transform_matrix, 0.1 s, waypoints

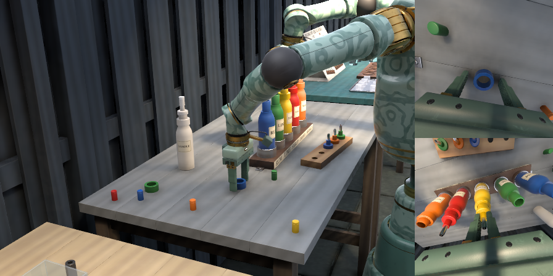R 468 108 243, 18 6 -98, -33 94 0, 13. L 346 462 17, 1 -1 -100, -32 95 -1, 68. Base. Camera -559 1363 593, 71 -62 -32, -67 -74 -5
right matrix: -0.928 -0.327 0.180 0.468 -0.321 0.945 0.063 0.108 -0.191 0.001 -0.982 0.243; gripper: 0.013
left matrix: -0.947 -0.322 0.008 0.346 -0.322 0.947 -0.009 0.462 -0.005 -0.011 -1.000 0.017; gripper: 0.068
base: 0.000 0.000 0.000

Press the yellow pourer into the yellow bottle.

right matrix: -0.927 -0.330 0.177 0.469 -0.324 0.944 0.064 0.109 -0.189 0.002 -0.982 0.227; gripper: 0.000
left matrix: -0.949 -0.315 0.014 0.346 -0.315 0.949 -0.007 0.462 -0.011 -0.011 -1.000 0.017
base: 0.000 0.000 -0.001
